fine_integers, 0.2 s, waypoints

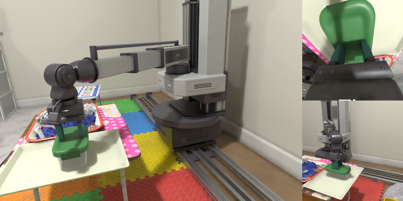R 630 486 79, 0 0 -100, 100 1 0, 45. Camera 543 1091 345, -27 -92 -29, -95 29 -5
62953,48588,7894,22087,22337,-6,4525

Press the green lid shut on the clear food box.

62937,48597,7899,22083,22343,18,4232
